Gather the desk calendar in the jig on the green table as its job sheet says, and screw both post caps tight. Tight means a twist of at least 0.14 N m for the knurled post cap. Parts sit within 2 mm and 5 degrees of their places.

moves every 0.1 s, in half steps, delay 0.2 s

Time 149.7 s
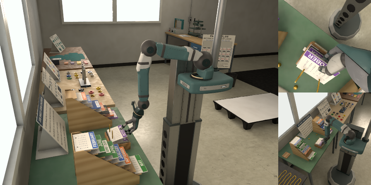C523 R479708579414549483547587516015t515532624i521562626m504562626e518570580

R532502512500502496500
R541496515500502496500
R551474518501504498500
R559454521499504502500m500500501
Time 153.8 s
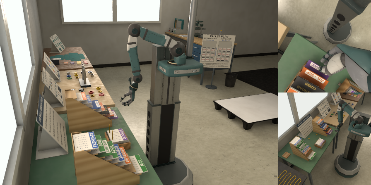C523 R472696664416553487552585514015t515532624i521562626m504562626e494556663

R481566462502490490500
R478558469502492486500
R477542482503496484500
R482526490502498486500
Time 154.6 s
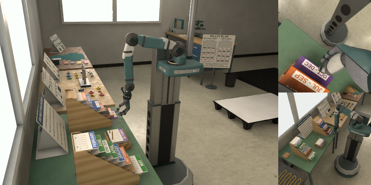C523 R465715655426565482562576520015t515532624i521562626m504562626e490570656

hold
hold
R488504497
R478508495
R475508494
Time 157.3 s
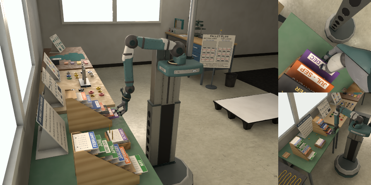C523 R460716654418554480551584519000t515539624i522553625m505553625e490575655

R525502508496500529500
R528502510497502527500
R532502511497502527500
R543502516496502524500
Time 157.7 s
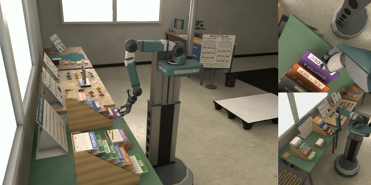C523 R464715656409535479532593516000t515540624i522553625m505553624e489583656

R555500519498504519500
R562488522498504519500
R564470523497506523500
R541450515498504521500
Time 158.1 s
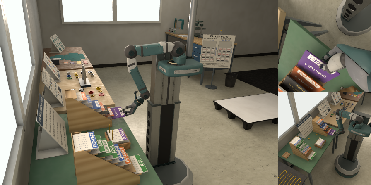C523 R472715658404520480517598513000t515540624i522552625m505553624e489594658

R498430499499500513500
R470428489
R468444489499498502500
R479464493
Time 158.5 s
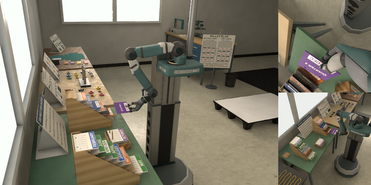C523 R481704662402506483504599512000t515539624i522551624m505553624e489595660

R491484496
Rt503520492i498490496
hold
hold
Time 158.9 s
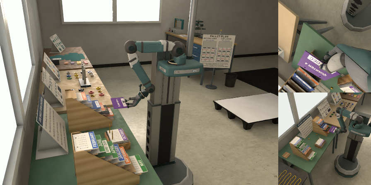C523 R476695660402505482503599511000t515539624i522551624m505553624e488584659

B502500500
B510500500
B521500500
B532500500
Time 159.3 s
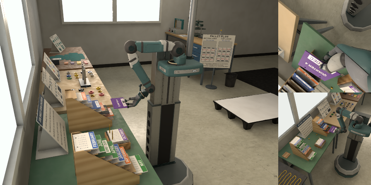C523 R476695660402505482503599511000t515539624i521552625m505553624e489585658

R502500496 B542500499
B550500499
B556500499
B561500499
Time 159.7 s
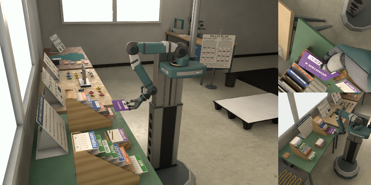C523 R480695648402505482503599511000t515539624i521552625m505553624e493585646

B565500499
B566500500
B566500500
B563500499
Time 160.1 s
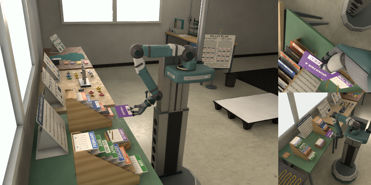C523 R489695623402505482503599511000t515539624i521552625m505553624e501585621

B558500499
B552500499
B544500500
B535500500
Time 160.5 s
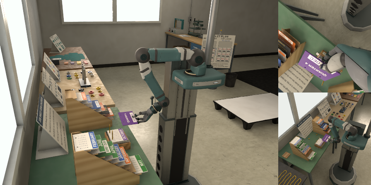C523 R497695600402505482503599511000t515539624i521552625m505553624e510585596

Rt504520492 B524500500
B514500500
hold
hold
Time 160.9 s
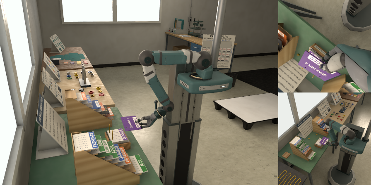C523 R503695582402505482503599512000t515539624i521552625m505553624e515585581

hold
hold
hold
R478492500502500494500
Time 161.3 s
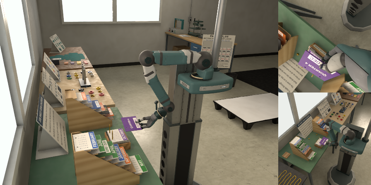C523 R503695581402505482503599511000t515540624i521552625m505553624e515585580

R455486499502500490500
R437482495504500486500
R431480495503498482500
R433486494502498484500
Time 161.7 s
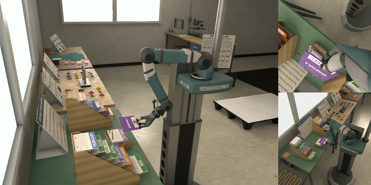C523 R498694581402508482506599512000t515540624i521552625m505553624e516579580

R443494491503498488500
R454500491502498490500
R467504491501498492500
R483504495
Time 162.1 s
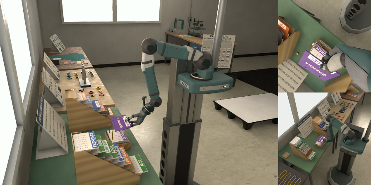C523 R484692579404519481517597515000t515540624i521552625m505553624e518566580

hold
R500500500
hold
hold
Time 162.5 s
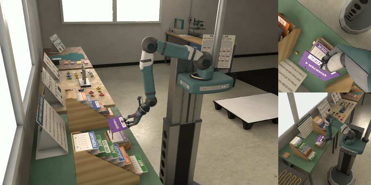C523 R480693578405523481520597515000t515540624i521552625m505553624e519565580

R498504499
R498510499
R500514500
R500516500
R502516501
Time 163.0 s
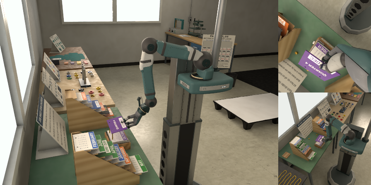C523 R480694578405523480520597515000t515540624i521552625m505553624e518566579

R502514501
R500514500
R500514500
R500508500
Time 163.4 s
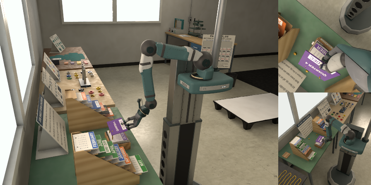C523 R480697578405523481520597515000t515540624i521552625m505553624e517569579

R500502500
hold
hold
R500504500501500498500t502510496i499495498m500498499
R500506500500500496500t500501500i500499500m500499500
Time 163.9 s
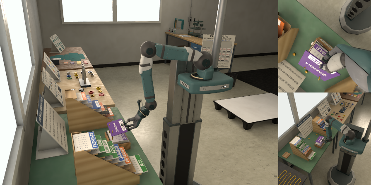C523 R480699578405523481520597515000t515540624i521552625m505553624e517571579

R500508500500500496500t500498500i500502500m500502500
R500510500500500494500t500496500i500504500m500504500
R500512500502500490500t500494500i500508500m500508500
R498512499502500486500t500495500i500508500
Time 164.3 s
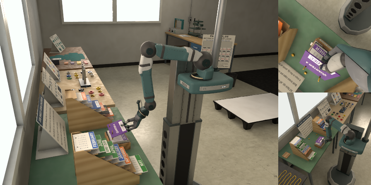C523 R480701578405526481523596516002t515537624i521554625m505554625e517572579

R497512501501500483500i500505500
R497512501501500481500t500499500
R498512499501500481500
R498512499501500481500
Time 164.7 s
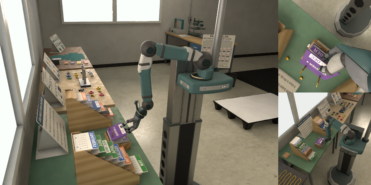C523 R479704578409536481533593517014t515532624i521562625m505561625e517570579

R500514500503500482500
R499512502502500484500
R509510504502500486500m499500501
R518508508500502489500
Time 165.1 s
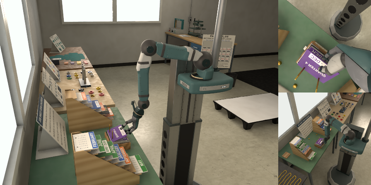C523 R479707578415549482546587518015t515532624i521562625m505562625e518569579

R528504512500502494500
R536498513499504497500
R550480516498506499500
R561460521498508499500
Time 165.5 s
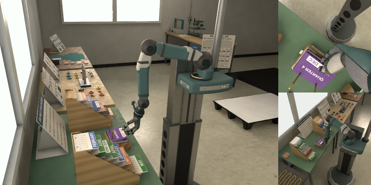C523 R484709580418554483552584518015t515532624i521562625m504562626e518568580

R556448521499506502500
R545446517499504502500
R530460511499504502500
R515476506
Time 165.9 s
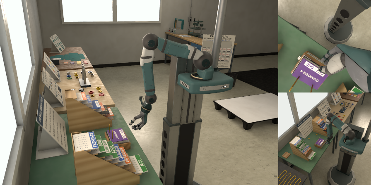C523 R496700584417554487552584515015t515532624i521562625m504562626e520561583

R507490503
hold
hold
hold
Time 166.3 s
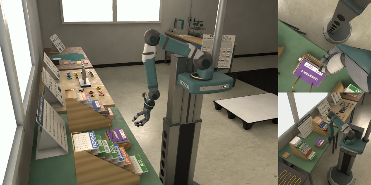C523 R499695585416553488552585514015t515532624i521562625m504562626e522555584

hold
B503500500
B511500500
B522500500
B534500501
B544500501
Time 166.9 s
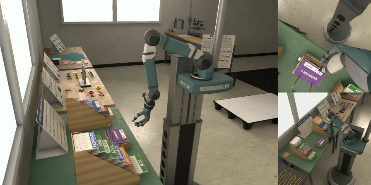C523 R500695584416553487552585513015t515532624i521562625m504562626e522555582

B552500501
B559500502
B563500502
B565500502
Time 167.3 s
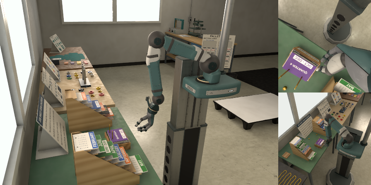C523 R506695566416553487552585514015t515532624i521562625m504562626e528555565

B565500502
B563500502
B558500501
B551500501
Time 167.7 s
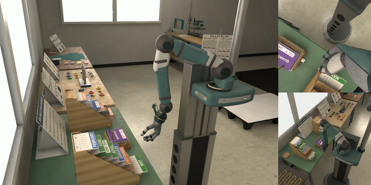C523 R515695539416553487552585514015t515532624i521562625m504562626e537555538

B542500501
B532500501
B520500500
B509500500
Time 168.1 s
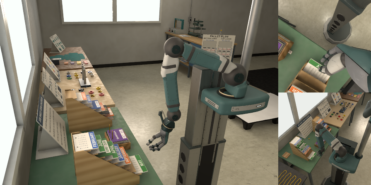C523 R523695517416553487551585514015t515532624i521562625m504562626e545555516

hold
hold
hold
hold
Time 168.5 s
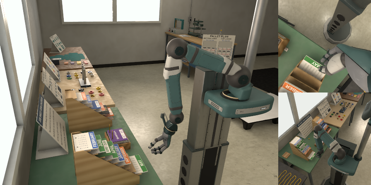C523 R524695512416553487551585514015t515532624i521562625m504562626e547555511

hold
hold
R477498492501498498500
R453494484500496496500
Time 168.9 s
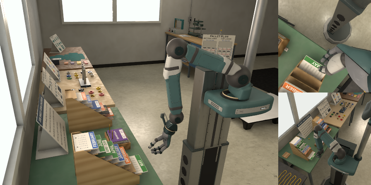C523 R524695512416553487551585514015t515532624i521562625m504562626e547555511

R433492478501496494500
R424494474501494492500
R424496474502494490500
R430498476500496489500
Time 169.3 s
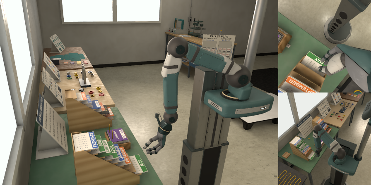C523 R515694509418555485553583515015t515532624i521562625m504562626e548553509

R440502478500498489500
R449504482500498489500
R464504487501498492500
R480502491501498494500
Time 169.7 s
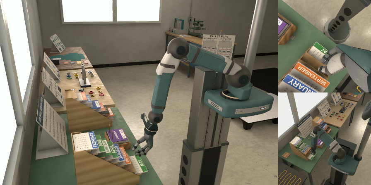C523 R500694504423562483559578518015t515532624i521562625m504562626e547554507

R491502496
hold
hold
hold
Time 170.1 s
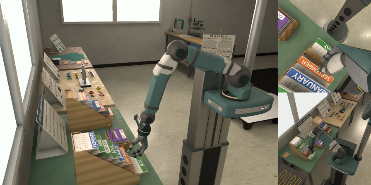C523 R495695502427566482563575519015t515532624i521562625m504562626e547557506

hold
R488504497
R477508492500498500500
R475506492
R477502492
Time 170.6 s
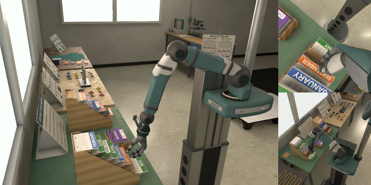C523 R493696502427566482563575519015t515532624i521562625m504562626e546557506

R480502491
R483500493
R489500495499498502500
hold
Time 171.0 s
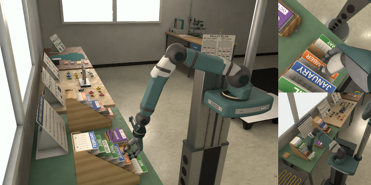C523 R488697500427566482563575520015t515532624i521562625m504562626e545560505

R500498500500500500500
R500498500
hold
Rt500505500i500496501m500494500
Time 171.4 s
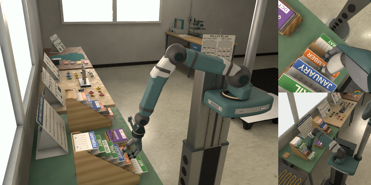C523 R487697499427566481562575520015t515532624i521562625m504562626e545561505

hold
Rt500505500i500495500m500494499
Rt500501500m500493499
Rt500505498i499495498m501498499
Rt501513495i499491497m501497498
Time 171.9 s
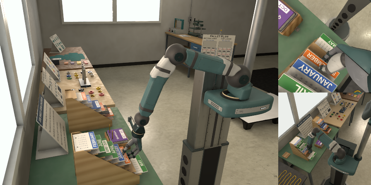C523 R487697499427566481562575520008t515535625i521559626m504557626e545561505

Rt502521492i499488495m501495497
Rt502521492i499487495m500494497
R502500501499500502500
R507502503498500510500m500494497
R513502506498500519500
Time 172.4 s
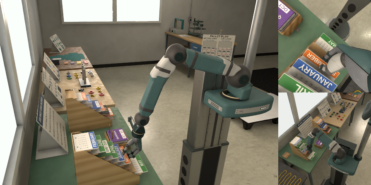C523 R487697499427565481562576520003t515537624i521556625m504555625e545560505

R518502508498500525500
R521502507496502529500
R525502508495502531500
R526502509495500531500
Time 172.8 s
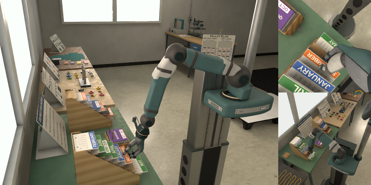C523 R489697500419555480552584519001t515538624i521555625m504554625e545560505

R526502509495500531500
R530502511495502531500
R541502516497502527500
R555502519499502523500
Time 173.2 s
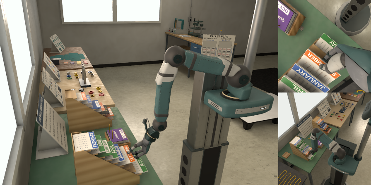C523 R494696502408534480531594515000t515539623i520554625m504554624e544564505

R568502523498504521500
R579502528498506519500
R589502532498506519500
R592502533499508517500
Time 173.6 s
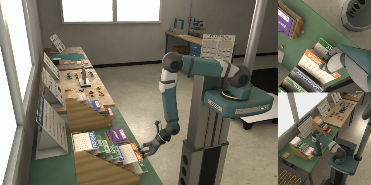C523 R503696505404518481516598513000t515539623i520554624m504553624e542571507

R581502529500506511500
R560500522499506506500
R532498512
R509500504
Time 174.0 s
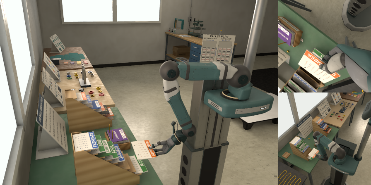C523 R522696512401507485505599512000t515539623i520553624m504553624e540583511

hold
R500500500
hold
B494500500
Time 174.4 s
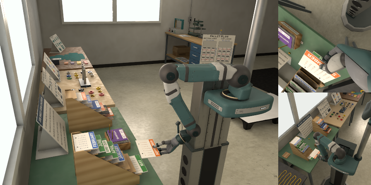C523 R528696514401504487503599511000t515539623i520553624m504553624e540585512

B484500500
B472500500
B461500500
B452500500
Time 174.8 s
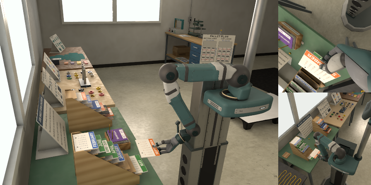C523 R528696516401504487503599512000t515539623i520553624m504553624e539585515

B445500500
B439500500
B436500500
B434500500
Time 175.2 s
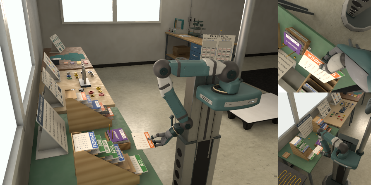C523 R521696536401504487503599512000t515539623i520553624m504553624e532585534

B435500500
B439500500
Rt501519492i500491496 B444500500
B451500500
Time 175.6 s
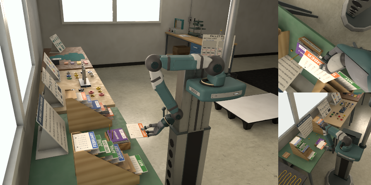C523 R511696563401505487503599511000t515539623i520553624m504553624e523585560

B459500500
B470500500
B481500500
B492500500
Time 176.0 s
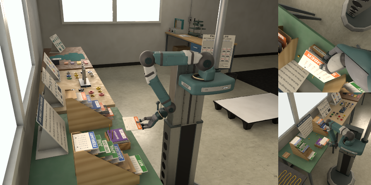C523 R504696583401505487503599511000t515539623i521553624m504554624e516585581

hold
hold
hold
hold
